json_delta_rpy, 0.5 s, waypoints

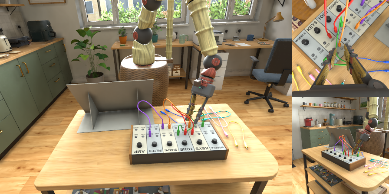R 564 222 97, 32 -34 -88, -71 -70 1, 26. Base. Camera 1210 -8 576, -88 1 -48, 3 100 -4

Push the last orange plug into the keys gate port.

{"arm": {"position": {"x": -23.0, "y": 8.3, "z": 56.6}, "rotation": {"roll": 1.2, "pitch": 0.9, "yaw": -12.9}, "grip": 0.18}, "base": {"forward": 0.0, "left": 0.8, "turn_left": 0.0}}
